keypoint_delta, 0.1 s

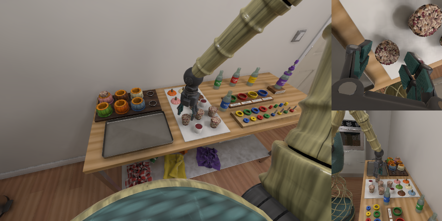R 120 522 493, -1 100 0, 86 0 -52, 67. Base. Head -16 45. Camera 620, 0 71 70, 100 0 0

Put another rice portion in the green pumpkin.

R500507500 B500500500
